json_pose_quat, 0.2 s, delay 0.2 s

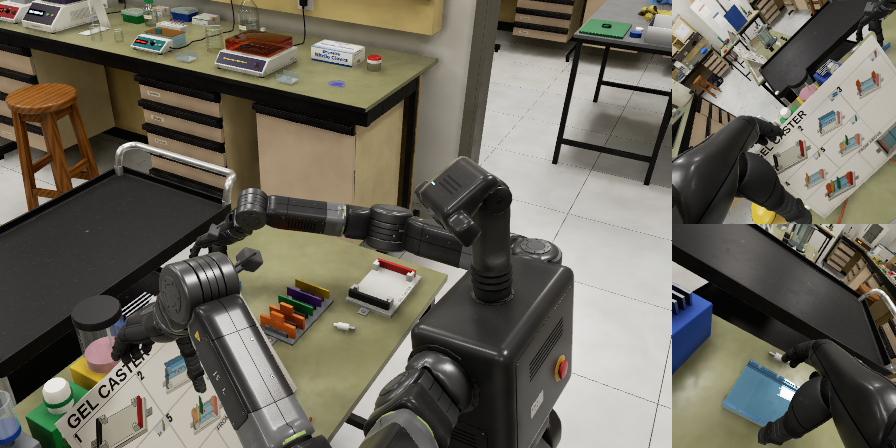R 731 16 70, -1 15 -99, 100 6 0, 91, tips 15 -6 124, 24 100 125, 6 100 125, -10 41 66, -21 39 59. L 340 438 334, 0 0 -100, -100 0 0, 96, tips 15 12 123, 21 -106 124, 4 -106 125, -13 -107 122, -28 -104 102. Base. Camera -233 829 975, 50 -68 -53, -80 -60 1
{"right": {"position": [0.731, 0.016, 0.070], "rotation": [0.055, -0.684, -0.725, -0.049], "gripper": 0.091, "thumb": [0.015, -0.006, 0.124], "index": [0.024, 0.100, 0.125], "middle": [0.006, 0.100, 0.125], "ring": [-0.010, 0.041, 0.066], "little": [-0.021, 0.039, 0.059]}, "left": {"position": [0.340, 0.438, 0.334], "rotation": [0.001, 0.708, -0.706, 0.000], "gripper": 0.096, "thumb": [0.015, 0.012, 0.123], "index": [0.021, -0.106, 0.124], "middle": [0.004, -0.106, 0.125], "ring": [-0.013, -0.107, 0.122], "little": [-0.028, -0.104, 0.102]}, "base": [0.000, 0.000, 0.000]}

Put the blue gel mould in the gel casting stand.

{"right": {"position": [0.731, 0.016, 0.055], "rotation": [0.054, -0.685, -0.725, -0.051], "ring": [-0.010, 0.040, 0.066]}, "left": {"rotation": [0.001, 0.708, -0.706, 0.001]}}
